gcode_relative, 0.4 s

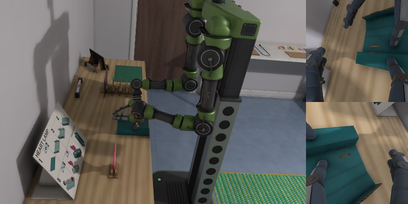R 445 -75 52, 54 46 -70, 84 -31 45, 126, tips 0 -75 146, 12 74 147, -12 74 147. L 440 16 96, 56 -53 -64, -79 -11 -60, 126, tips 0 75 145, 12 -74 147, -12 -74 147. Base. Camera 443 1379 1098, -10 -85 -53, -99 5 10

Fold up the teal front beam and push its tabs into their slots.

T2 G91 G1 X0.3 Y1.1 Z6.1
